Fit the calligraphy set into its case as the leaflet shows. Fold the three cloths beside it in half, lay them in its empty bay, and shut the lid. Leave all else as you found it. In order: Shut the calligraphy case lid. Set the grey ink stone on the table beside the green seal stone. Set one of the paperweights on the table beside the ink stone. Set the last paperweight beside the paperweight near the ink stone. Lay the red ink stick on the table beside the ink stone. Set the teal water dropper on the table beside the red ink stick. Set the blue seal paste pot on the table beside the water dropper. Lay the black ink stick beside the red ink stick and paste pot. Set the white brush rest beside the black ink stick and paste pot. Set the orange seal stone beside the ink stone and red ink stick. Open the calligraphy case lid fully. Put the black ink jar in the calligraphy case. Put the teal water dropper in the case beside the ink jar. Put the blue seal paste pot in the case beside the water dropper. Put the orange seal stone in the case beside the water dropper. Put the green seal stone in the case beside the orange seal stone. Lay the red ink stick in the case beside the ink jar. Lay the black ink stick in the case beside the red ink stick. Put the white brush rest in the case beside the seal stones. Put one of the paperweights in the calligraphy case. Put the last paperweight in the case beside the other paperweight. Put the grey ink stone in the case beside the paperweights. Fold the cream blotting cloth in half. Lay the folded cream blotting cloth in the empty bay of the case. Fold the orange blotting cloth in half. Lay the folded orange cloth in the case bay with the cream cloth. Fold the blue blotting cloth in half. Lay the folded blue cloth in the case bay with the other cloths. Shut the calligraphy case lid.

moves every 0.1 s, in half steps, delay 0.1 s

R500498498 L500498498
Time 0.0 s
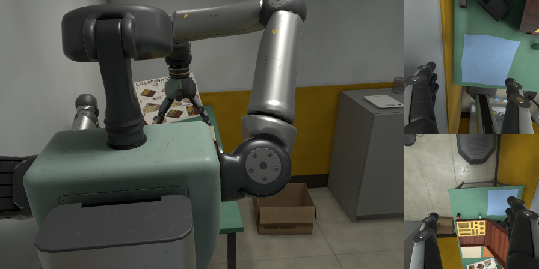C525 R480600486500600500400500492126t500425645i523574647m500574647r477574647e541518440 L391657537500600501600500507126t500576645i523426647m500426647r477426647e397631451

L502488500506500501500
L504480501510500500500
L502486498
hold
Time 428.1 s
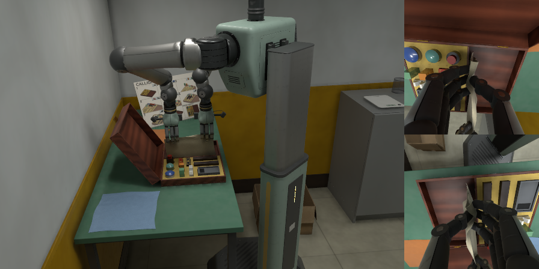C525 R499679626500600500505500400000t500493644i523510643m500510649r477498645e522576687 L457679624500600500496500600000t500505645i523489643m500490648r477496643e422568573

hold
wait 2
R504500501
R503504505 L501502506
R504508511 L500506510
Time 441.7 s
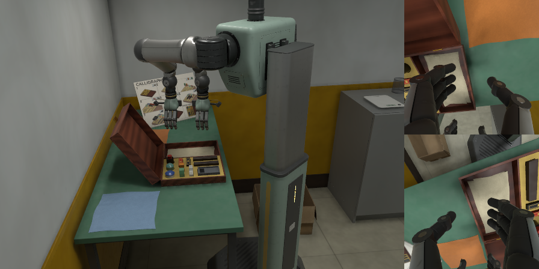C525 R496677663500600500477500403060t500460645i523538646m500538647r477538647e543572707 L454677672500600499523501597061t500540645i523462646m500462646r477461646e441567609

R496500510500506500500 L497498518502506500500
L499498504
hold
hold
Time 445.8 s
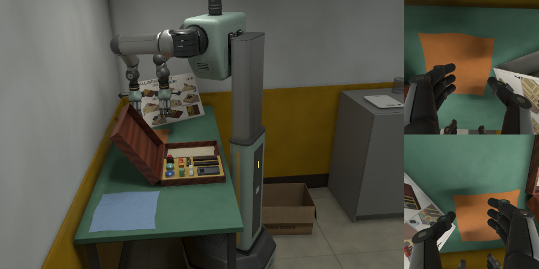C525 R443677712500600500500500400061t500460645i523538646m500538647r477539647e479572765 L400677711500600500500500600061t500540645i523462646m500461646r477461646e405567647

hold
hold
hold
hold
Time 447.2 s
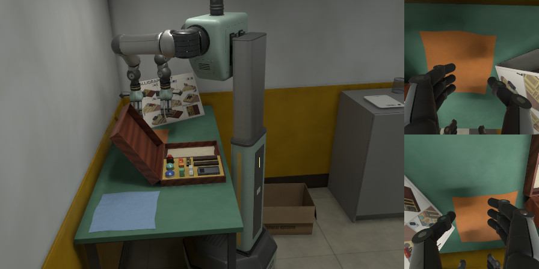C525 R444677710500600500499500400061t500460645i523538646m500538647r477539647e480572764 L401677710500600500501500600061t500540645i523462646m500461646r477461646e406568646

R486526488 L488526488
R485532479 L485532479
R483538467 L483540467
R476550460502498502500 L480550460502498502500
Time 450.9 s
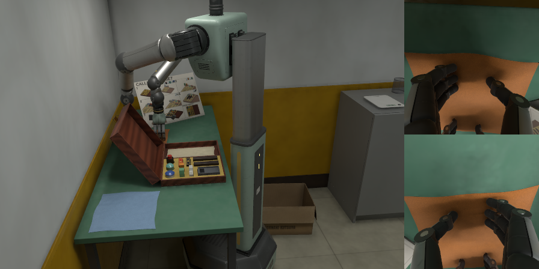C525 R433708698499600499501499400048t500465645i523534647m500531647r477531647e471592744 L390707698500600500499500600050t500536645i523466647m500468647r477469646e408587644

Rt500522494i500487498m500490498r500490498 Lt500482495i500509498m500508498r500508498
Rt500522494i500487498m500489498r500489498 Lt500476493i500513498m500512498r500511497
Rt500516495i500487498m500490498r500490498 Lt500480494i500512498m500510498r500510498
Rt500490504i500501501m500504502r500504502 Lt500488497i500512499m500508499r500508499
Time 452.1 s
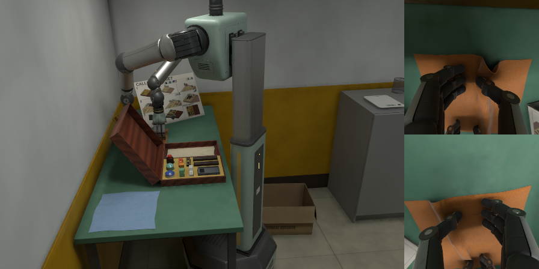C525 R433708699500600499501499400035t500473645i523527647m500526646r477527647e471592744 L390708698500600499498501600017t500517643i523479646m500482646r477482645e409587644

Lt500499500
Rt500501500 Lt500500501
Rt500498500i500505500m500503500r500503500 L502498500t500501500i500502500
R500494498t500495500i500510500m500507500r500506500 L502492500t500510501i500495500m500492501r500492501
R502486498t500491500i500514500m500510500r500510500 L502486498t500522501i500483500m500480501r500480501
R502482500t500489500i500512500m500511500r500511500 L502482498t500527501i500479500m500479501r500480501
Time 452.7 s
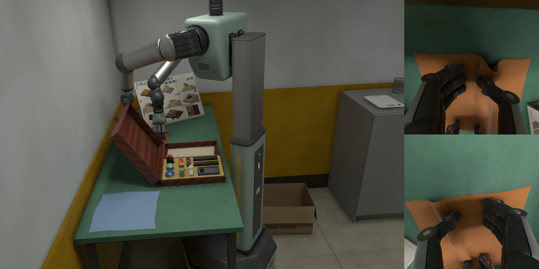C525 R433708698500600499501499400044t500468645i523533647m500530646r477530647e471592745 L390707698500600499499501600024t500521644i523477647m500479646r477480647e408586644

R502484502t500490500i500506499m500509500r500509500 L504480499i500482500m500481500r500480500
R501484506m500506500r500506500 L506480501i500490500
R501486508 L504482501r500493499
R501488508498498500500 L504484501m500497500
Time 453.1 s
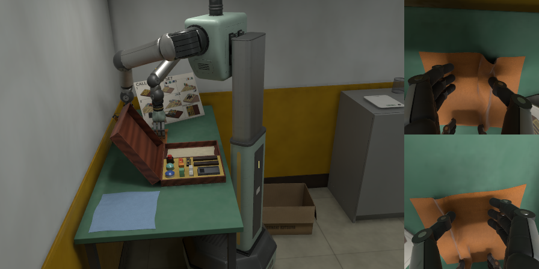C525 R433705699499600499501499400063t500459645i523541646m500539647r477540647e472590746 L391703698500600499498501600066t500543645i523458647m500459647r477459647e407584643

R501492506 L504488501
hold
R502498500
R502498500
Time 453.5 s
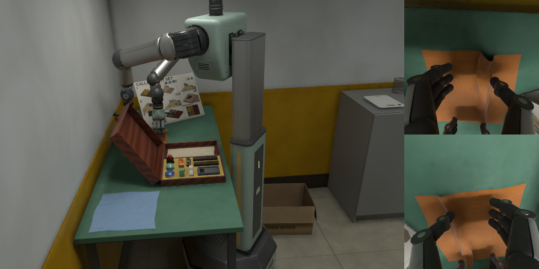C525 R433703700500600498502498400065t500458645i523541646m500541646r477541647e472589748 L391701698500600499499501600071t500545645i523456647m500456647r477456646e406583642

hold
Rt500503500i500497500m500498500r500498500
R502504500t500505500i500495500m500495500r500495500
R502508500
R502508500498498500500t500505500i500495500m500495500r500495500
R502508502t500501500i500500501m500499500r500499500
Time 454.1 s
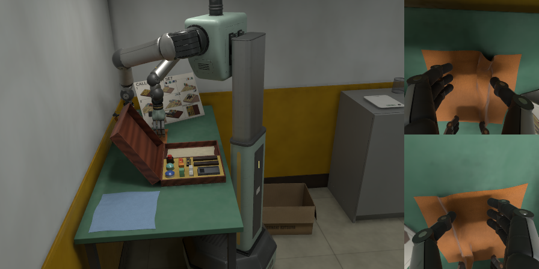C525 R433704701500600498502498400057t500461645i523537646m500537647r477537647e472590748 L391701698500600499499501600071t500545645i523456647m500456647r477456646e406583642

R502508502t500507499i500497500m500497500r500497500
R502510500t500502500i500498500m500498500r500498500
R502510500498498500500t500503500i500498500
R502510500t500508498i500495499m500495499r500495499
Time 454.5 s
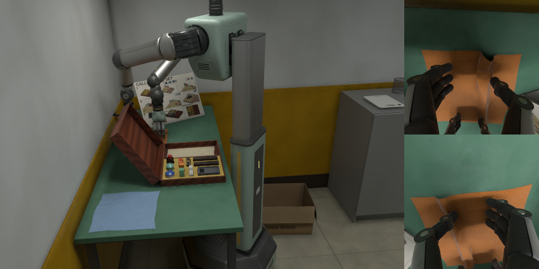C525 R433707701500600497503497400051t500465645i523535646m500534647r477534647e472591747 L391701698500600499499501600071t500545645i523456647m500456647r477456646e406583642

R502508500t500500501i500498500m500499500r500499500
R504508501t500499500
R502508500
R502508500t500497500
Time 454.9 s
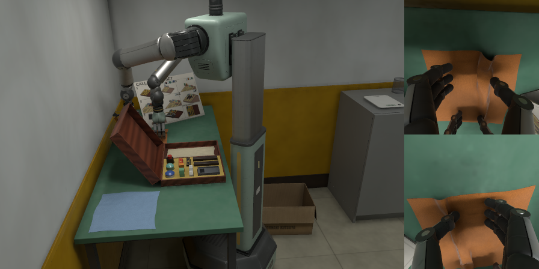C525 R432708701500600496503496400046t500468644i523533646m500532646r477533647e473592747 L391701698500600499499501600071t500545645i523456647m500456647r477456646e406583642

Rt500496501
hold
Rt500496501
Rt500495502
Rt500500501i500498500m500498500r500497500
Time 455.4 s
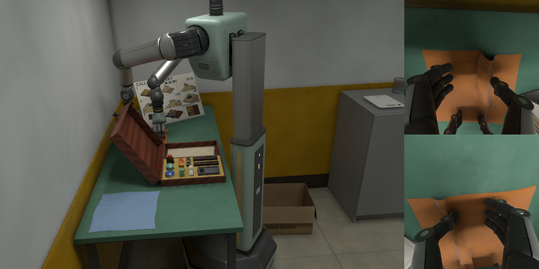C525 R432709701500600497503497400047t500468644i523533646m500533647r477533647e472592746 L391701698500600499499501600071t500545645i523456647m500456647r477456646e406583643

R502506498t500504501i500494500m500494500r500494500
R503506496t500508501i500491500m500491500r500491500
R503506492t500509501i500490500m500494500r500495500
R504506488t500499500i500495500m500495500r500495500
R505508485t500502500i500501500m500499500r500499500
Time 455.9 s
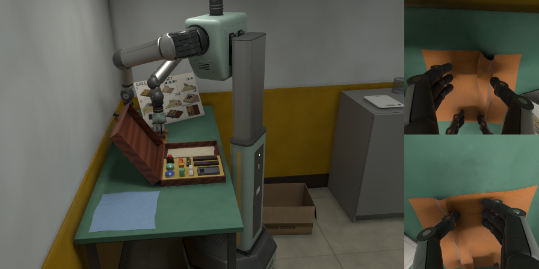C525 R432708701500600498503498400038t500470645i523525646m500525647r477526647e472592746 L391701699500600499499501600071t500545645i523456647m500456647r477456646e406583643

R505508485t500511497i500497499m500495499r500495499
R504508487t500521495i500493498m500492498r500492498
R503506484t500527492i500490497m500490497r500489497
Rt500524493
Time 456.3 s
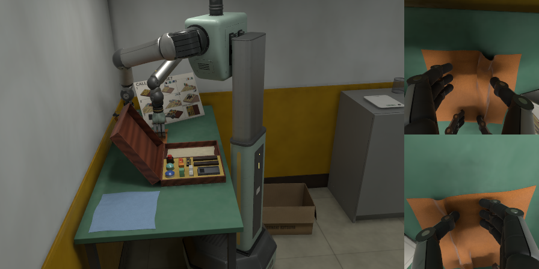C525 R432709700500600498503498400033t500470644i523521646m500521646r477521646e472592745 L391701699500600499499501600071t500545645i523456647m500456647r477456646e406583643

R503504492t500516495i500493499m500494499r500493499
R502500498t500505500r500497500
Rt500498503i500499501m500499501r500499501
Rt500495504i500500502m500500502
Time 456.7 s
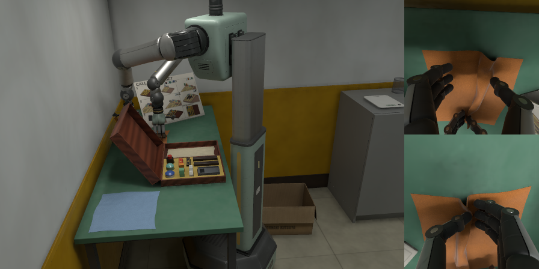C525 R433709698500600496504496400003t500492639i523513644m500513644r477512644e472593745 L391701698500600499499501600071t500545645i523456647m500456647r477456646e406583642

Rt500494504i500501502m500501502r500501502
Rt500494503
L502498498
hold
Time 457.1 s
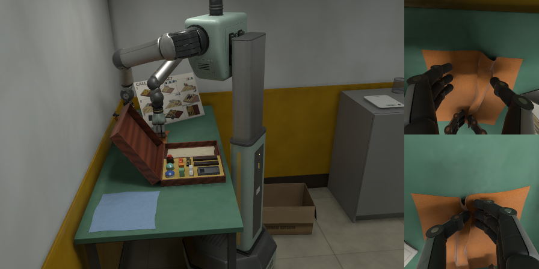C525 R433709698500600496503496400006t500488642i523512645m500512645r477512645e472593745 L391701698500600499499501600071t500545645i523456647m500456647r477456646e406583642

Rt500495502 Lt500497500i500502500m500502500r500503500
L501502496498498500500t500494500i500506500m500506500r500506500
Ri500502501m500502501 L501504492496498499500t500491500i500509500m500509500r500509500
L502506488496498499500t500495500i500505500m500505500r500505500
Rt500495502 L500506488496498499500t500495500i500505500m500505500r500505500
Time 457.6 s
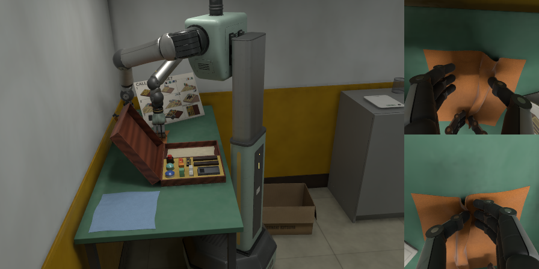C525 R433709698500600496503496400006t500488642i523512645m500512645r477512645e472593745 L391702697500600497498503600059t500540645i523463647m500463647r477463646e407583643

L500508488496498499500t500499500i500501500m500501500r500501500
L501510492496498501500t500493499i500504499m500504499r500503499
L503512496t500498500i500502500m500502500r500502500
L502512498t500497500i500502500m500502500
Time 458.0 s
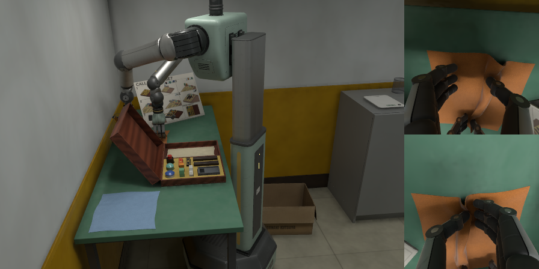C525 R433709698500600496503496400007t500488642i523512645m500512645r477512645e472593745 L391704695500600494496506600052t500535645i523466646m500466646r477466646e407585644

Rt500495502 L502512498t500491499i500505500m500505500r500505500
L502512498t500499500i500501500m500501500r500501500
L502510498
L502506498
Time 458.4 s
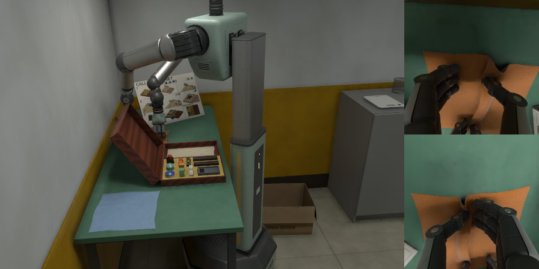C525 R433709698500600496503496400007t500487643i523512645m500512645r477512646e472593745 L391707695500600494496506600045t500531644i523468646m500468647r477468646e409587645

Lt500504501
L502504498t500505501
hold
Lt500506501
Lt500507501
L503504494t500507502
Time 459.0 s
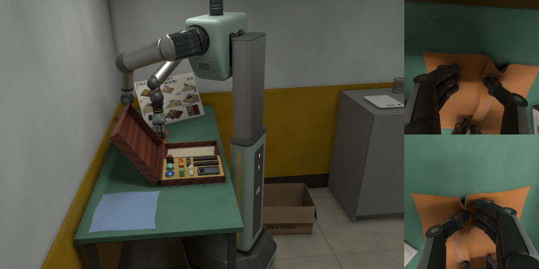C525 R433709698500600496503496400007t500487643i523512645m500512645r477512646e472593745 L391707695500600495496505600046t500531644i523468646m500468647r477468646e409587645

L504504490t500508502
L502504488
L502506486
L503506484
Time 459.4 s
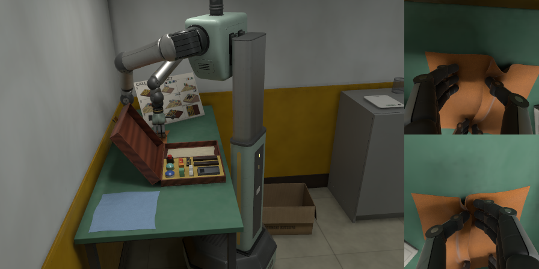C525 R433709698500600496503496400007t500487643i523512645m500512646r477512646e472593745 L391707693500600495496505600051t500537645i523468646m500468647r477468646e407587642

L503506484
L503506482
L503506482496500499500t500498500
L503506482t500495500
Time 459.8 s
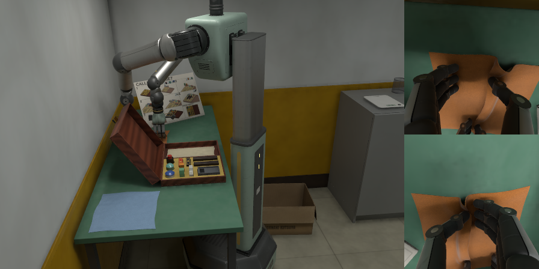C525 R433709698500600496503496400007t500487643i523512645m500512645r477512646e472593745 L391707692500600496496504600057t500542646i523468646m500468647r477468646e406586640

L503506482t500492500
L503506480t500489500
Lt500488499
L502506486t500486499
